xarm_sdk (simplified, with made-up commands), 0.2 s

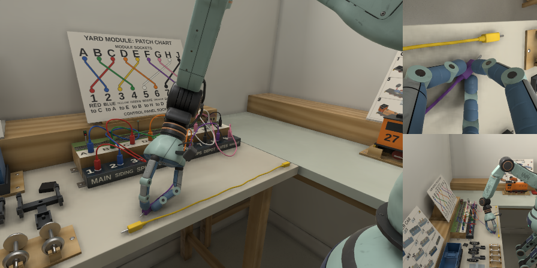R 366 181 18, -31 53 -79, 56 77 31, 11, tips 0 -14 146, 10 5 147, -12 9 147. Base. Camera -39 349 326, 76 -56 -33, -58 -81 4
arm.set_servo_cartesian([365.8, 180.7, 17.9, 158.7, -32.3, 156.1])
arm.set_gripper_position(64)
arm.move_thumb(0.0, -13.6, 145.7)
arm.move_index(9.8, 5.3, 147.3)
arm.move_middle(-12.2, 9.0, 147.1)
base.move(0.0, 0.0, 0.0)

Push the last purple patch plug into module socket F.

arm.set_servo_cartesian([365.9, 181.0, 15.3, 158.7, -32.2, 156.0])
arm.set_gripper_position(0)
arm.move_thumb(0.0, -8.8, 143.7)
arm.move_index(1.8, 1.1, 142.3)
arm.move_middle(-4.3, 2.3, 142.5)
base.move(0.1, 0.0, 0.0)
